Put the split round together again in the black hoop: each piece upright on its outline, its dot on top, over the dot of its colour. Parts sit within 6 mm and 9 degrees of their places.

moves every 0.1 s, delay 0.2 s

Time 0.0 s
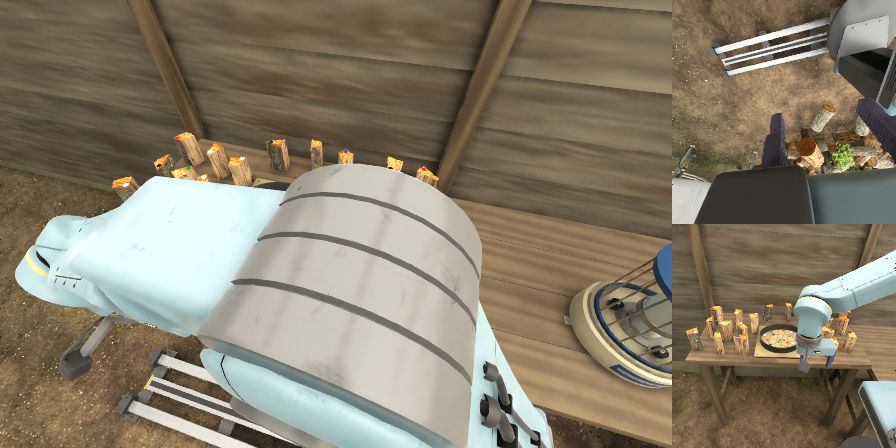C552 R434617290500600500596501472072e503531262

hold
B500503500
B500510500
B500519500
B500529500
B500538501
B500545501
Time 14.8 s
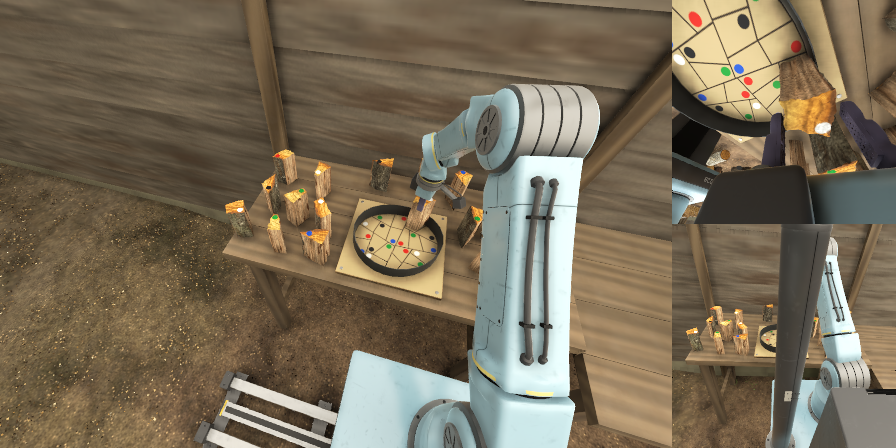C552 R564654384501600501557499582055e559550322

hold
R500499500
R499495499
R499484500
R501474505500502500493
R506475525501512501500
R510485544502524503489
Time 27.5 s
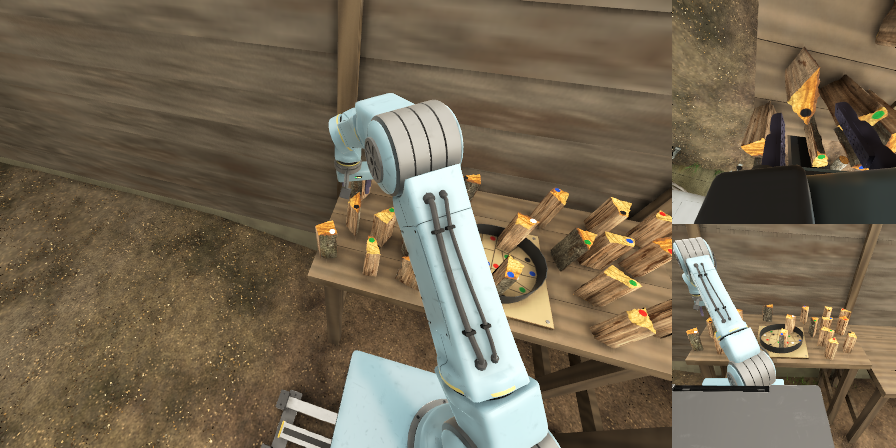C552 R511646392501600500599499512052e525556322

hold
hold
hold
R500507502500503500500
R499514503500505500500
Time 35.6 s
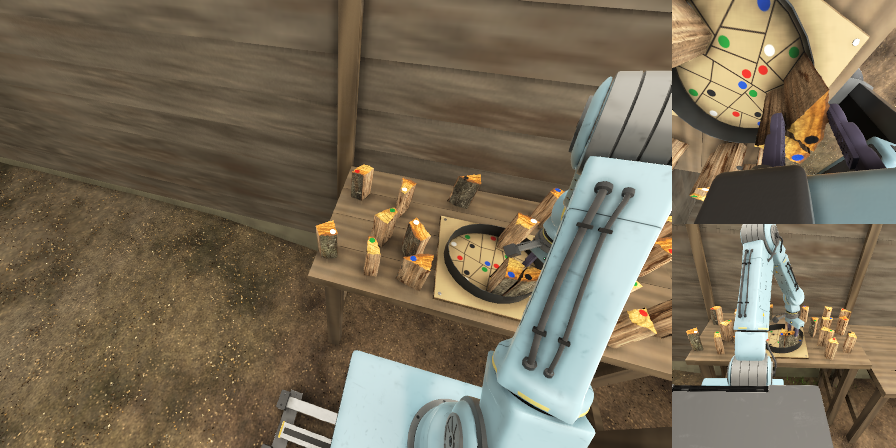C552 R620654336499600499537500407043e576540309

hold
hold
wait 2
R499498501
R499495502
R499485502
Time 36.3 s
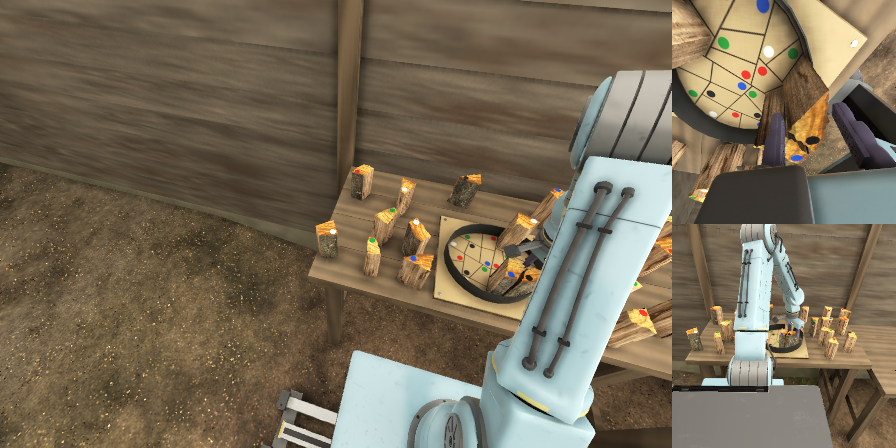C552 R620654335500600499537499407049e575540309

R495476501500499500511
R475477502500493500500
R456484503500485500521
R448492505500473500500
R451496504499464500504
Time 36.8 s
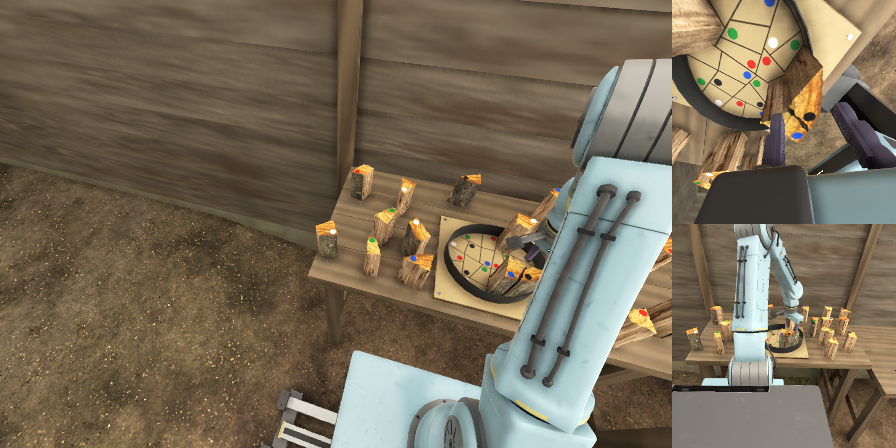C552 R612645337500600499543499410061e566534302

R456498504499459501500
R460499503500458501500
R462500503501458500500
R461500503500457500500
R461500503500458500500
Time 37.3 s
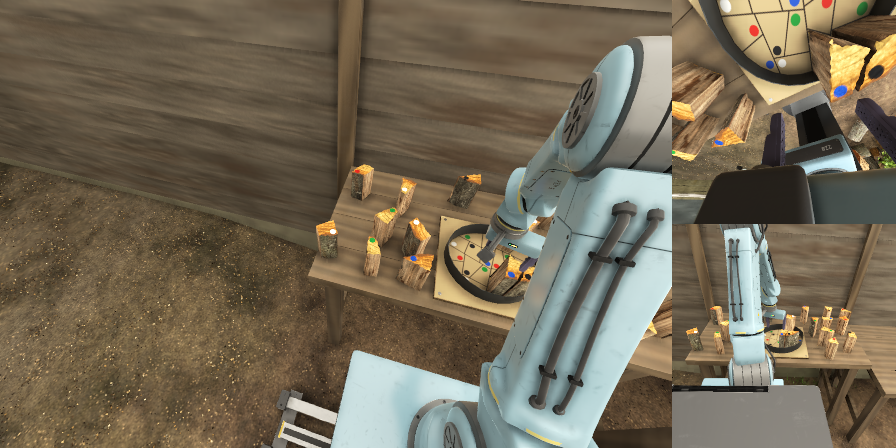C552 R587643339501600499592499460071e560529295

R462500503500458501500
R462500503500458501500
R462501503500458501500
R461501503500458500500
R461501503500458500500
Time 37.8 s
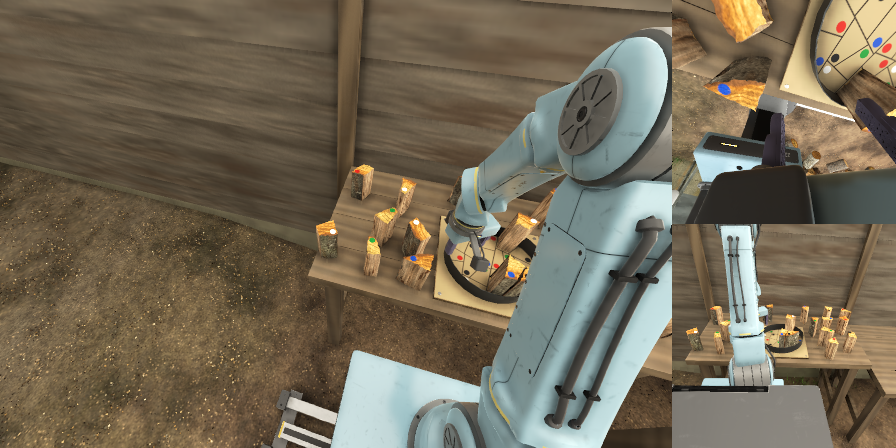C552 R568643341501600500594499533071e557527293

R461501504500458501500
R461501504500459501500
R456502504500461501500
R454502503500466501500e484505507
R457503503500475500500e482505507
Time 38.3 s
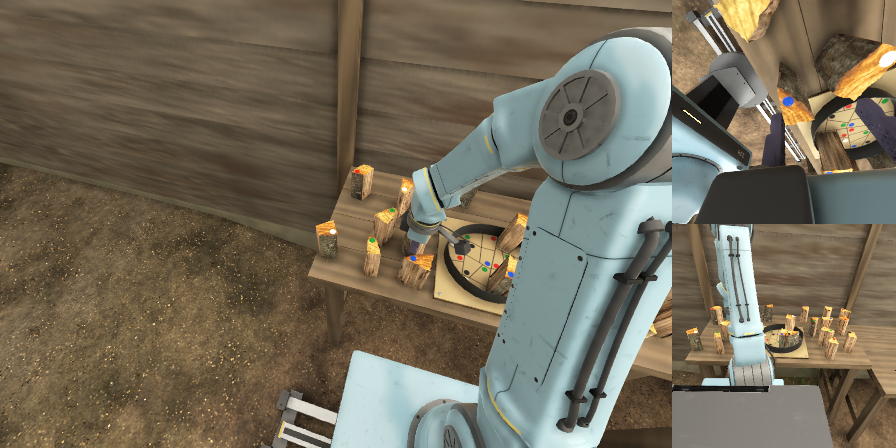C552 R544644343501600500534500594071e552528295

R466504503500487500500e486505507
R478505502500495501500
R488505501
R494502500
R498501500500500500500
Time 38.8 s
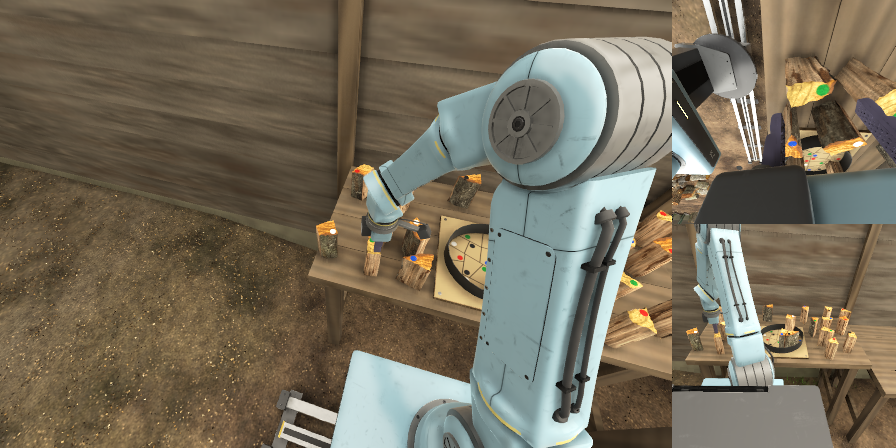C552 R526646345500600500502500600071e545531299

hold
R501500501
hold
hold
hold
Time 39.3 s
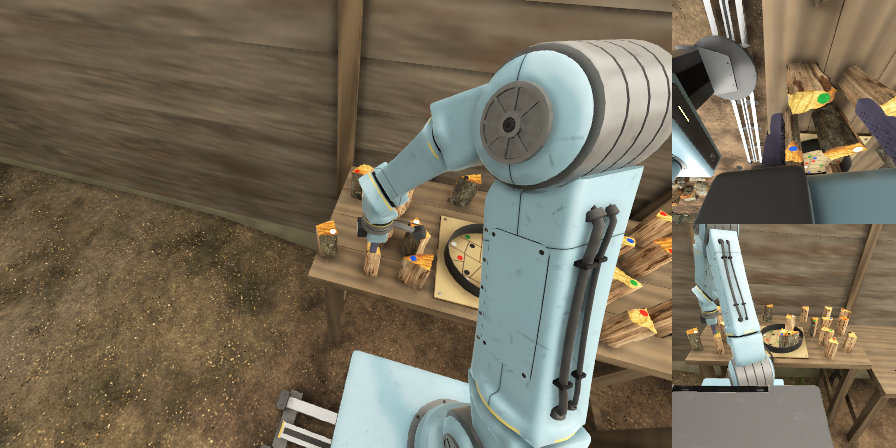C552 R525646345500600500502500600071e545531299

R500506500501501500500
R500513501
R500519501500501500500
R500521501
R500518500
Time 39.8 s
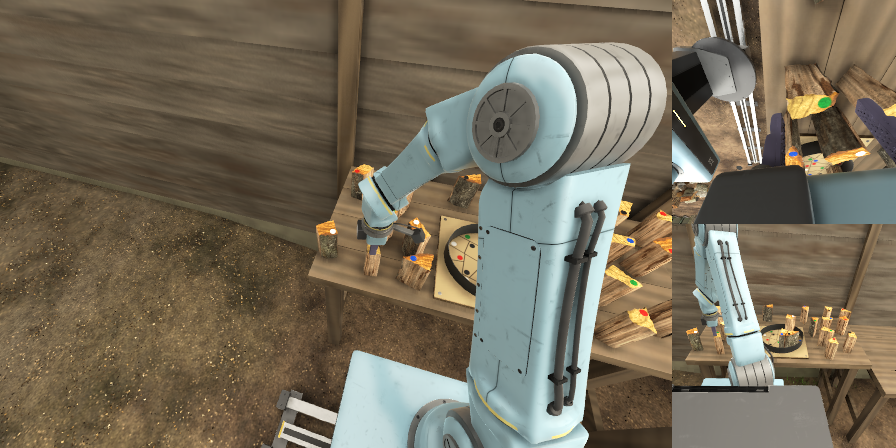C552 R525650345500600501503499600071e544532301

R500511501
R500505502
R500502503
hold
hold
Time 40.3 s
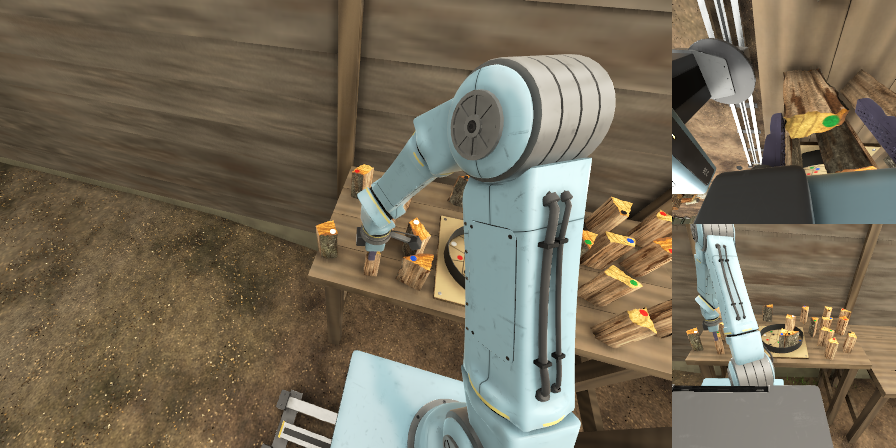C552 R525657346500600501504499600071e542537307

R500500500500500500460
R500500500500500500460
R500500500500500500460
R500500500500500500460
R500500500500500500490
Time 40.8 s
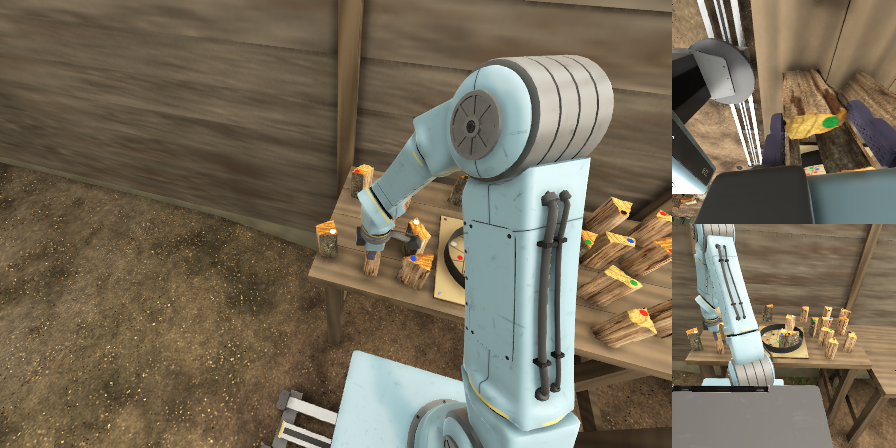C552 R525657346500600501504499600062e542537307

R500500500500500500490
R500500500500500500490
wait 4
R500492500
R500482500
R500466500
R501451500
R506443500
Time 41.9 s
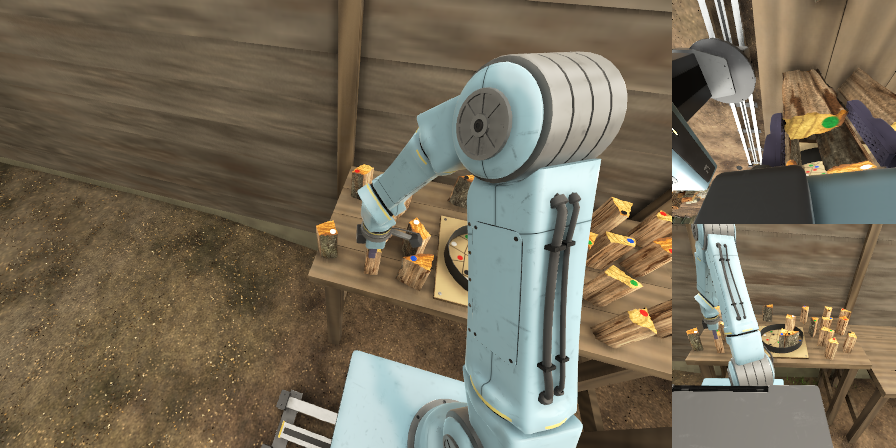C552 R525653346500600501504499600062e543535304

R513444500500503500500
R529452500500511500500
R543464499500520500500
R552476499499531500500
R555487498499539500500
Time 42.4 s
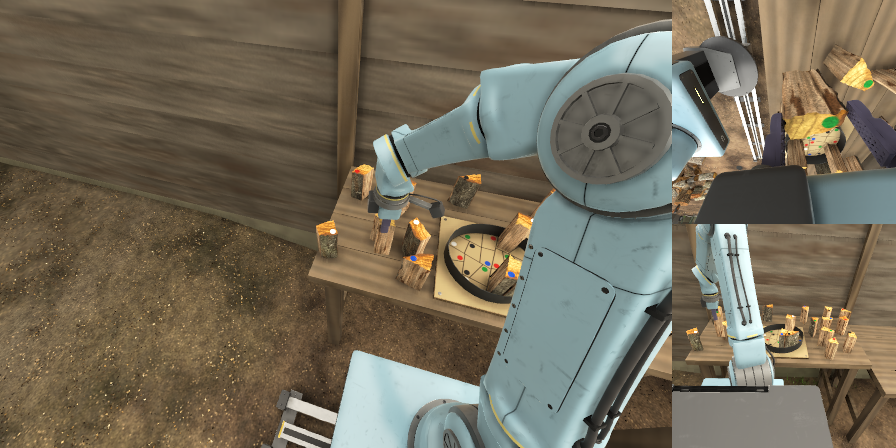C552 R532625346500600501511499599062e550524285

R554496498500543500500
R555500498500545499500
R553502498500544499500
R554502498500544499500
R553502498500544499500
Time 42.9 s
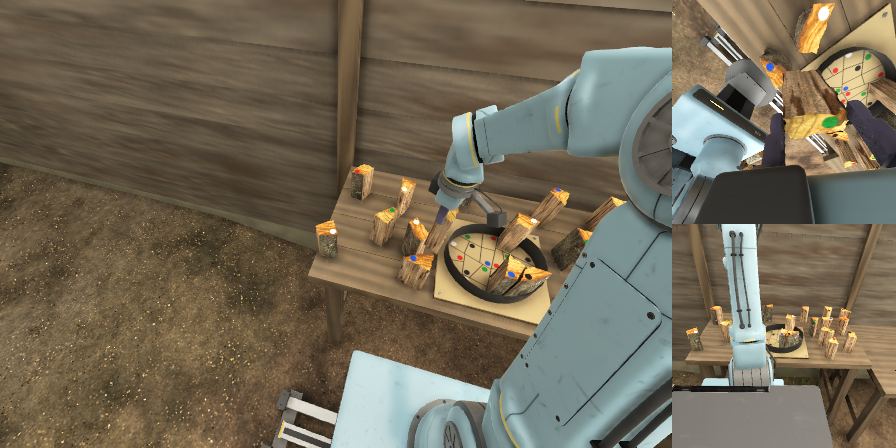C552 R564619344500600500580500559062e558521278

R554502498500545500500
R554503499500544500500
R555502498500544499500
R556502498500540499500
R554502498500533500500e514509518
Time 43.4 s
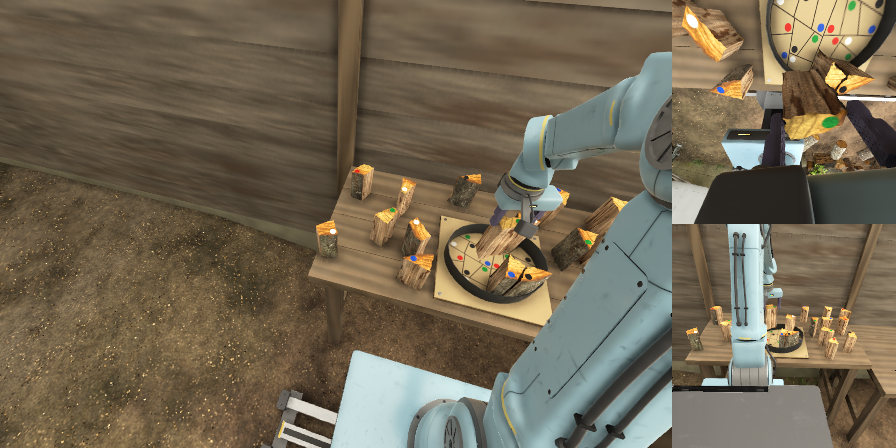C552 R591620343500600500599500488062e563523282

R550502498500523500500
R538502499500511499500
R526501499500505499500
R515500499
R507500499
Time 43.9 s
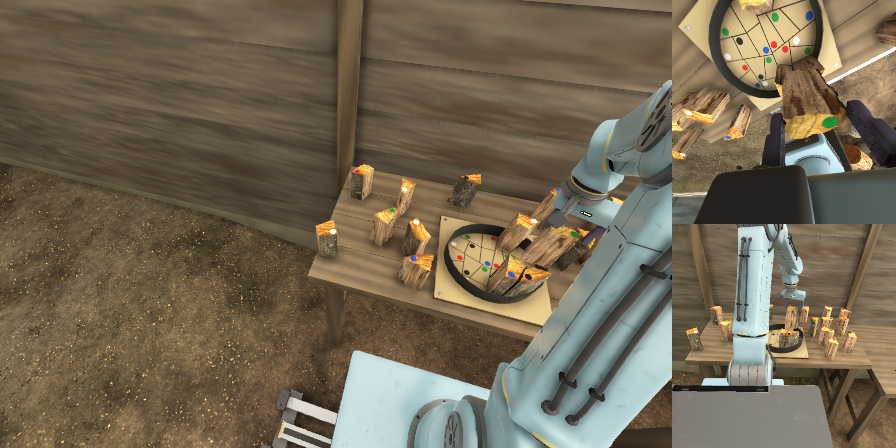C552 R620621341501600500578499438062e572528291

hold
hold
hold
hold
R500502501
R501506502
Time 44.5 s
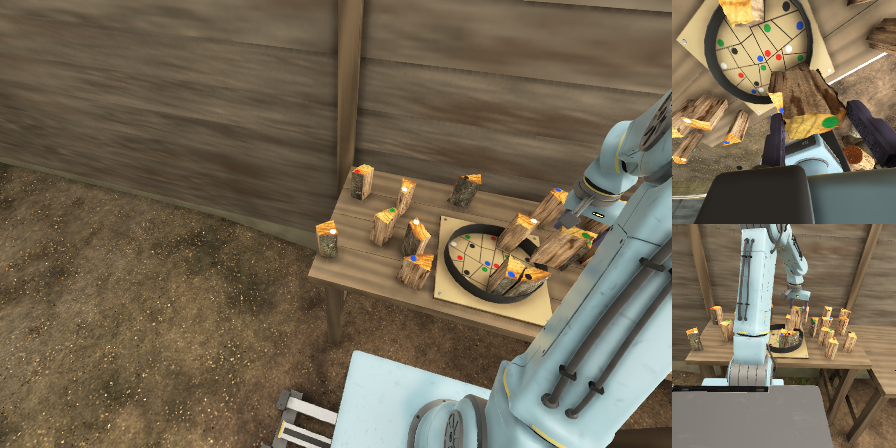C552 R622621341501600500578499437062e573529291

R501512502
R500518500
R500523499
R500526500
R500529500
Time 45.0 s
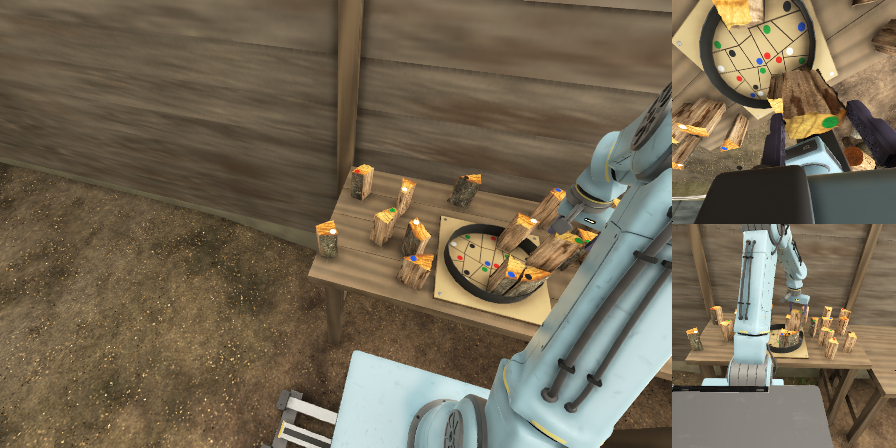C552 R623629342501600500578499438062e575531295

R500531500
R500530500
R500528500
R499524498
R499520496
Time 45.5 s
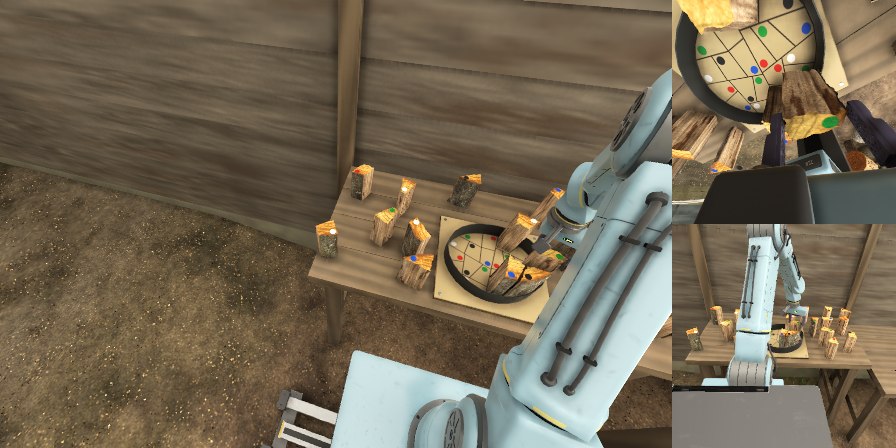C552 R623646342501600500578499438062e580537303

R499515496
R500510498
R499505499
R499503500
R500501500
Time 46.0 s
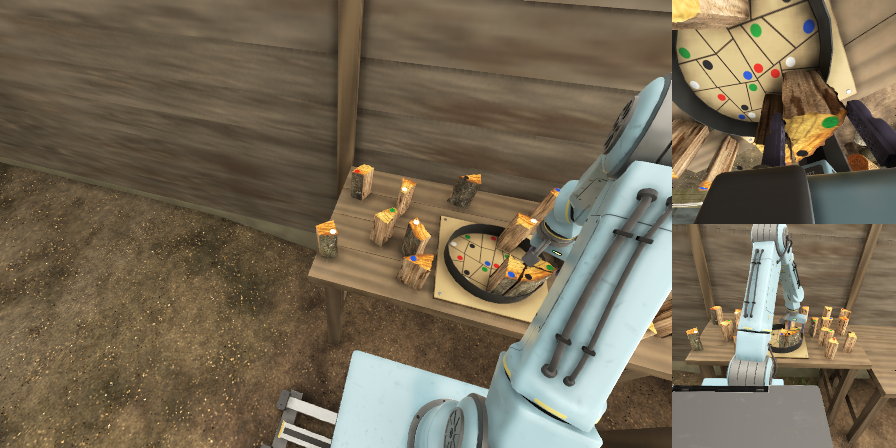C552 R622653340501600500578499437062e583540306

hold
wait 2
R500500500500499500510
R500500500500499500506
R500500500500500500500
hold
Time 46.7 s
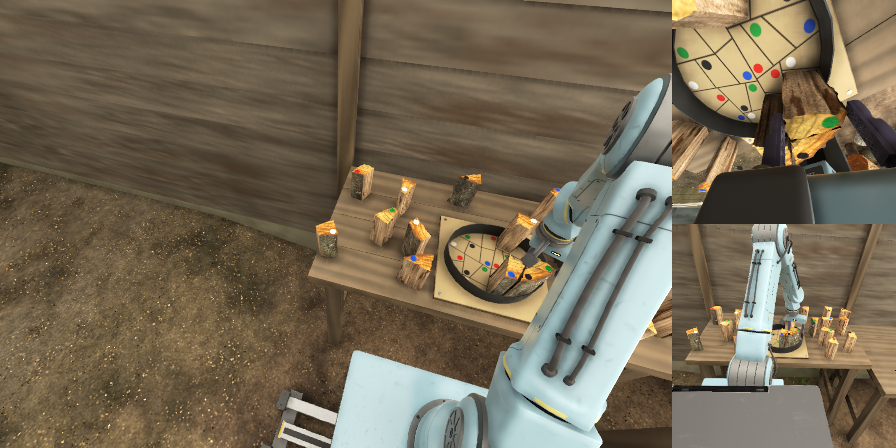C552 R622654341501600500578499438063e583540306

hold
hold
R499498500
R498495501
R498485502
R495476504
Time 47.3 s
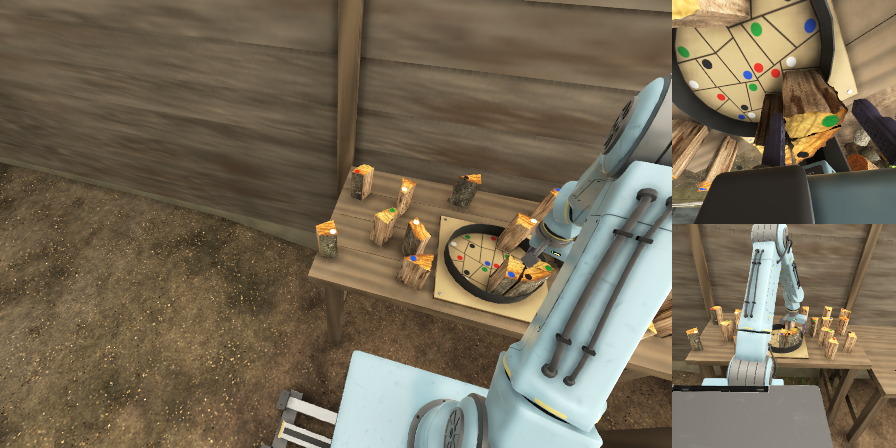C552 R622653341501600500578499438068e582540305

R480477515500497500500
R463486528500494500497
R455494535500489500500
R452496536500484500500
R454498536500479500500
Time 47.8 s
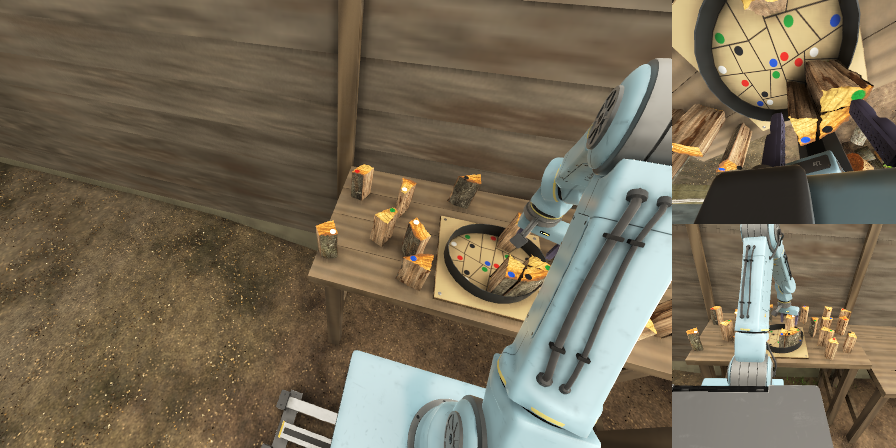C552 R608644352501600500584499446065e572536305

R453500536500474500500
R453500535500472500500
R452500536500471501500
R453500536500472501500
R454500535500472500500
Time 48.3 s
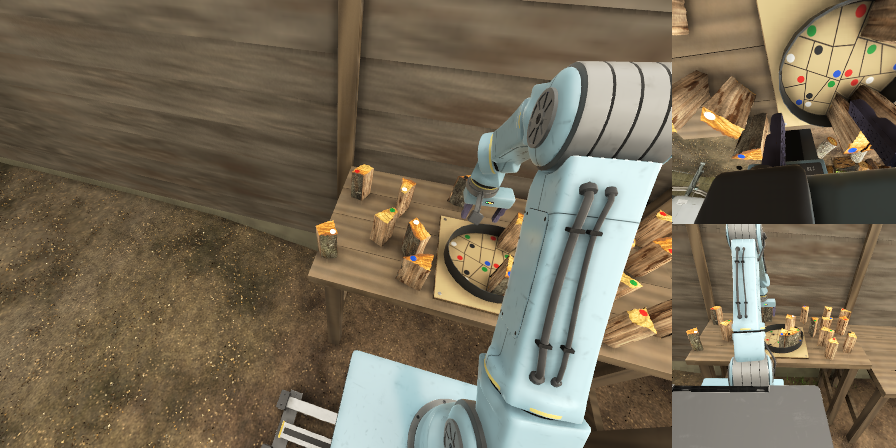C552 R582643372501600500600499491065e563540312

R452500536500471500500e482516519
R453501535500472501500
R454502535500472501500
R454501536501472500500
R454501536501473500500
